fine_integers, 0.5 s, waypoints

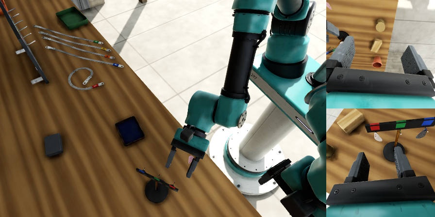R 700 67 103, 72 50 -47, 61 -79 8, 52. L 598 262 275, 0 0 -100, 0 100 0, 94. Camera 851 215 695, -29 -48 -83, -88 48 3
70026,6710,10291,-23416,-8571,-14414,5183,59813,26218,27479,18,31414,-24,9400

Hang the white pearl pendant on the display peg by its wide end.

65767,3801,12091,-23421,-8583,-14388,9400,59807,26218,27485,18,31411,-18,9400
